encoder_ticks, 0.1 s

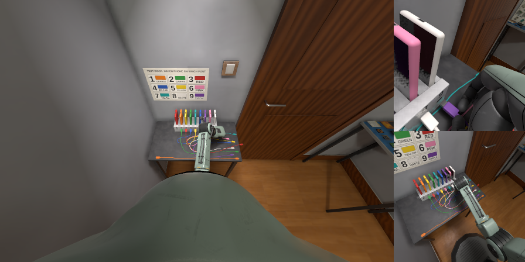R joints 5 13 88 -28 -76 76, 660 -124 808, 25 12 -96, 27 -96 -5, 2, tips 22 41 129, 24 69 131, 8 54 76, -14 52 67. Torso joints 674. Base. Camera 103 2 1644, 58 1 -82, 2 -100 0
2101,2200,3046,1735,1180,2910,2,22,41,129,24,69,131,8,54,76,-14,52,67,674,0,0,2048

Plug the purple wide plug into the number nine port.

2101,2200,3046,1734,1181,2911,0,23,45,127,25,65,129,8,53,78,-14,51,69,674,0,0,2048
